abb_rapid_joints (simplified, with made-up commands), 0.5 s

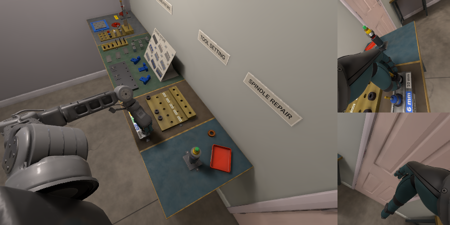R joints -1 70 49 135 85 -107 31, 344 -400 484, 0 0 -100, 100 0 0, 96, tips 15 -12 123, 21 106 124, 4 106 125, -13 107 122. L joints -50 42 36 112 91 -72 -82, 246 458 67, -1 0 -100, -44 90 0, 29, tips 15 -25 125, 24 -69 126, 6 -68 125, -10 -40 64. Torso joints 688. Base. Head 63 56. Camera 192 64 781, 25 50 -83, 89 -45 0
T_ROB_R: MoveAbsJ [-1.1,70.3,49.1,135.2,85.5,-107.3,30.9], v10, fine, tool0;
T_ROB_R: g_MoveTo 96.0;
T_ROB_R: Set_thumb [15.0,-12.0,123.1];
T_ROB_R: Set_index [21.1,105.6,124.2];
T_ROB_R: Set_middle [3.9,106.3,125.3];
T_ROB_R: Set_ring [-12.6,106.7,121.6];
T_ROB_L: MoveAbsJ [-50.5,42.1,36.3,112.1,91.3,-72.4,-81.8], v10, fine, tool0;
T_ROB_L: g_MoveTo 28.7;
T_ROB_L: Set_thumb [15.5,-24.7,124.6];
T_ROB_L: Set_index [23.6,-68.5,125.7];
T_ROB_L: Set_middle [5.9,-68.5,125.0];
T_ROB_L: Set_ring [-10.3,-39.8,63.8];
Set_torso [687.9];
Set_base [0.0,0.0,0.0];
Set_head [63.3,55.9];

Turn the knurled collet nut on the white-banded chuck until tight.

T_ROB_R: MoveAbsJ [-1.1,70.2,49.0,135.2,85.3,-107.3,30.7], v10, fine, tool0;
T_ROB_L: MoveAbsJ [-51.9,15.1,37.8,129.9,48.7,-53.8,-19.3], v300, fine, tool0;
T_ROB_L: Set_thumb [15.6,-24.6,124.6];
T_ROB_L: Set_index [23.6,-68.6,125.7];
T_ROB_L: Set_middle [5.9,-68.6,125.0];
T_ROB_L: Set_ring [-10.3,-40.2,65.4];
Set_torso [688.9];
